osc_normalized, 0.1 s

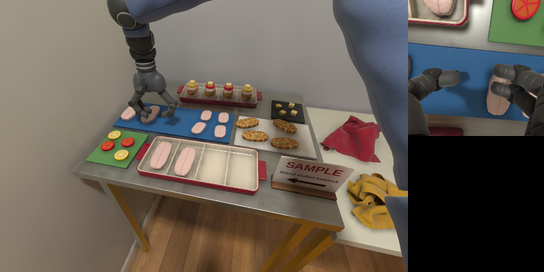R 727 151 62, -2 -1 -100, 23 97 -1, 46, tips 0 -35 159, 15 34 160, -15 34 160. Base. Head -2 41. Camera 140 -5 475, 75 -3 -66, -4 -100 0

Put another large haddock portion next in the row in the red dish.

[0.100, 0.068, -0.021, 0.000, 0.000, 0.000, 0.39, 0.000, 0.000, 0.000, 0.000, 0.000, 0.000, 0.000, 0.000, 0.000, 0.000, 0.000, 0.000, 0.000, 0.000]
